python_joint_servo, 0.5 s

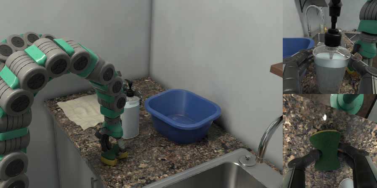R joints -8 3 6 30 -15 17 -88, 471 -178 934, 0 -1 -100, -24 97 -1, 26, tips 0 -24 145, 12 19 146, -12 19 146. L joints -30 11 33 19 28 24 -25, 618 -86 1070, -3 -98 -18, -100 3 -1, 74, tips 0 49 146, 12 -42 146, -12 -42 146. Camera -149 -1174 1817, 53 71 -47, 81 -59 3
right.servo_j([-0.145, 0.060, 0.102, 0.518, -0.268, 0.302, -1.542])
right.gripper.move(0.026)
right.move_thumb(0.000, -0.024, 0.145)
right.move_index(0.012, 0.019, 0.146)
right.move_middle(-0.012, 0.019, 0.146)
left.servo_j([-0.520, 0.185, 0.572, 0.340, 0.489, 0.416, -0.434])
left.gripper.move(0.074)
left.move_thumb(0.000, 0.049, 0.146)
left.move_index(0.012, -0.042, 0.146)
left.move_middle(-0.012, -0.042, 0.146)

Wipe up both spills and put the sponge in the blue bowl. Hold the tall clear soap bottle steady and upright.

right.servo_j([-0.210, 0.063, 0.089, 0.517, -0.234, 0.300, -1.494])
right.gripper.move(0.011)
right.move_thumb(0.000, -0.012, 0.141)
right.move_index(0.012, 0.011, 0.143)
right.move_middle(-0.012, 0.011, 0.143)
left.servo_j([-0.519, 0.185, 0.572, 0.340, 0.489, 0.416, -0.433])
left.gripper.move(0.059)
left.move_thumb(0.000, 0.036, 0.145)
left.move_index(0.012, -0.030, 0.146)
left.move_middle(-0.012, -0.030, 0.146)
